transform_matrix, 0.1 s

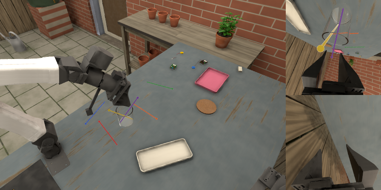R 398 -296 940, -1 1 -100, 1 100 1, 75. L 375 222 949, 67 -32 -66, 36 93 -9, 40. Camera 155 -178 1452, 42 55 -72, 78 -63 -3
right matrix: -1.000 0.013 -0.014 0.398 0.013 1.000 0.006 -0.296 0.014 0.006 -1.000 0.940; gripper: 0.075
left matrix: -0.647 0.356 0.675 0.375 0.176 0.930 -0.322 0.222 -0.742 -0.089 -0.664 0.949; gripper: 0.040

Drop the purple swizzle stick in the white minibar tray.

left matrix: -0.647 0.358 0.673 0.390 0.174 0.929 -0.326 0.214 -0.742 -0.093 -0.663 0.936; gripper: 0.036
